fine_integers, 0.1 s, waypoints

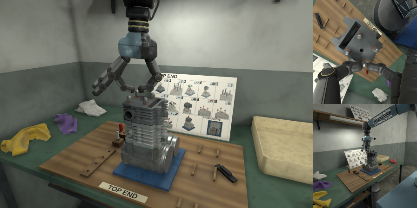R 647 -91 284, -5 6 -100, -67 74 8, 10, tips 0 -18 158, 30 119 162, 0 15 160, -30 125 157. Base. Camera 204 -407 442, 82 45 -35, 48 -88 -1
64731,-9136,28445,11285,-29070,-1192,1002,0,-1788,15779,3034,11931,16170,0,1545,15986,-3034,12475,15699,0,0,0

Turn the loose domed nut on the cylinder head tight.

64724,-9147,28394,11131,-29122,-1181,324,0,-1475,15772,3034,12470,15662,0,1257,15982,-3034,12475,15716,0,0,-7
